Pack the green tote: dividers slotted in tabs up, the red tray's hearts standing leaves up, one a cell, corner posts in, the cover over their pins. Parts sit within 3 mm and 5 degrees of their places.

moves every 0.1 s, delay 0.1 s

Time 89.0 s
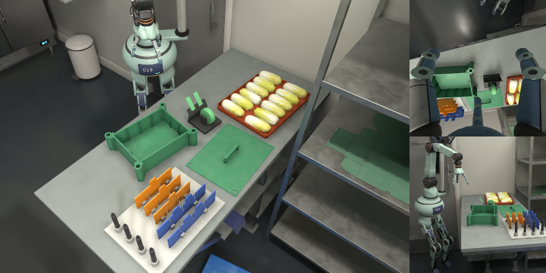C548 R439713571500600500599500514142t500418647i571541647m429541647e421627653

hold
B501499501
B502497502
B504495504
B507492506
B509489509
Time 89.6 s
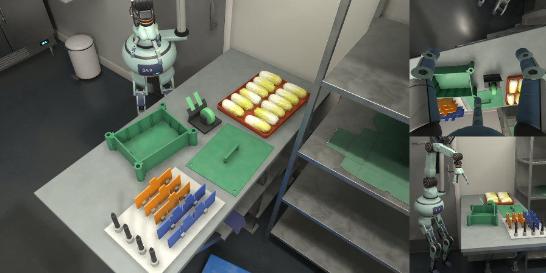C548 R439713570500600500599500514142t500418647i571541647m429541647e420627652

B511487511
B513485513
B515482515
B517480517
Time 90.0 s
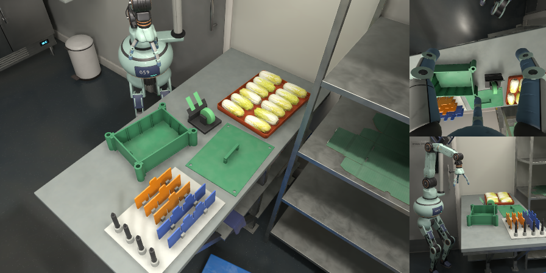C548 R437713566500600500598500518142t500418647i571541647m429541647e416627646

B519478519
B521475521
B523473523
B525471524
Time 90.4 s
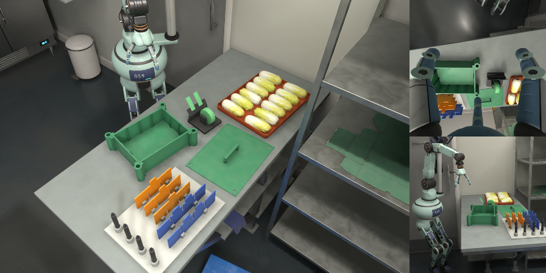C548 R435713558500600500597500523142t500418647i571541647m429541647e409627637

B526470525
B527469526
B528467528
B530465529
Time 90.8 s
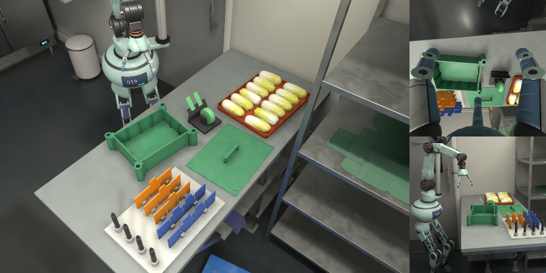C548 R432713546500600500595500530142t500418647i571541647m429541647e400627623

B531464530
B532463531
B533463532
B533463532
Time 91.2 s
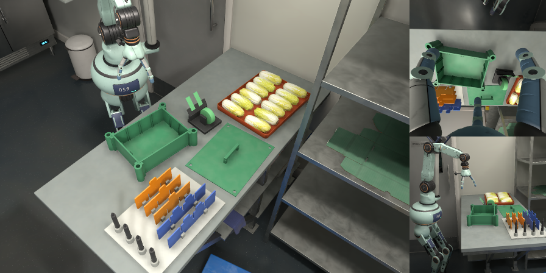C548 R429713532500600500592500539142t500418647i571541647m429541647e391627606

B534461533
B534460534
B534461534
B535461534
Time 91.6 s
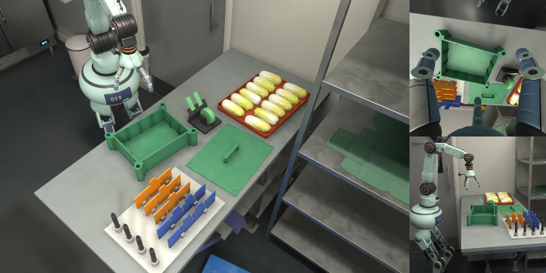C548 R428713517500600500588500548142t500418647i571541647m429541647e383627587

B535461533
B534461532
B533462532
B533462532
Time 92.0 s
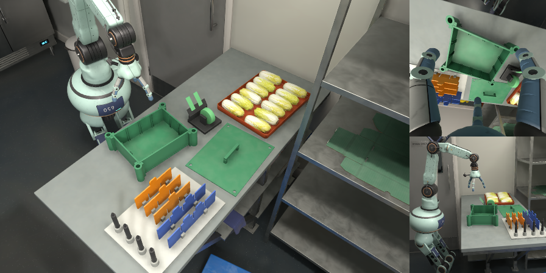C548 R429714501500600500583500556142t500418647i571541647m429541647e377627566

B532463531
B530465530
B530465530
B529467528
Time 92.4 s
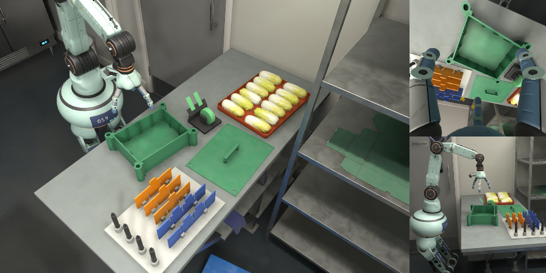C548 R431713487500600500577500564142t500418647i571541647m429541647e373627547

B527468527
B526469526
B524472524
B523474522
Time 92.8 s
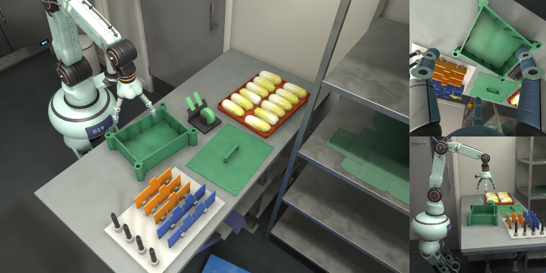C548 R434714474500600500571500570142t500418647i571541647m429541647e371627529

B521476520
B519477519
B517479517
B515482515
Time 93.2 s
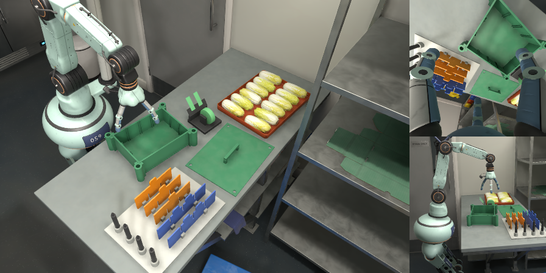C548 R437714465500600500567500575142t500418647i571541647m429541647e370627516

B514484513
B511487511
B509490509
B507492507
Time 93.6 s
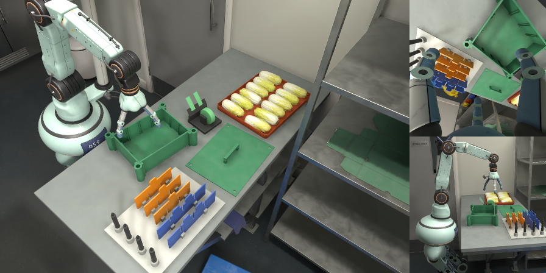C548 R439714459500600500564500577142t500418647i571541647m429541647e370627507

B505494505
hold
hold
hold
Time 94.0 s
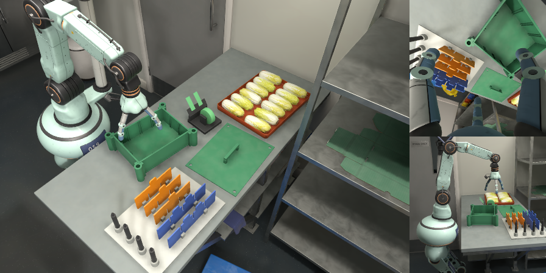C548 R440714457500600500562500578142t500418647i571541647m429541647e371627504

hold
hold
hold
R501500498500502500500
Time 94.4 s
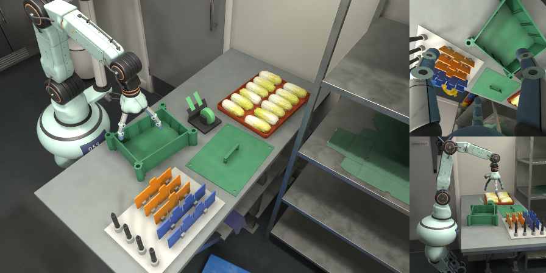C548 R440713457500600500562500578142t500418647i571541647m429541647e371627504

R503501495500504500500t500505500i495497500m505497500
R507502489500507500500t500512500i490494500m510494500
R510502484500509500500i490494500m510494500
R511503482500511500500t500509499i491495499m509495499
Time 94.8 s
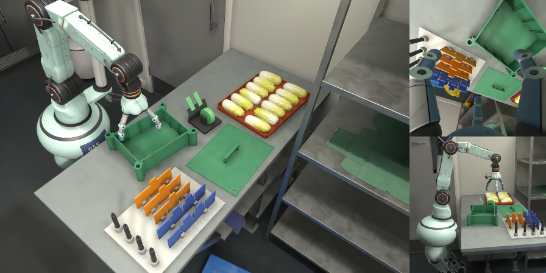C548 R441714455500600500567500574136t500424647i566538647m435538647e373628502

R511504481500512500500t500506500i491495500m509495500
R512504480500513500500t500506500i490495500m510495500
R512505481500513500500t500506500i490494500m510494500
R511505481499513499500t500507500i490494500m510494500
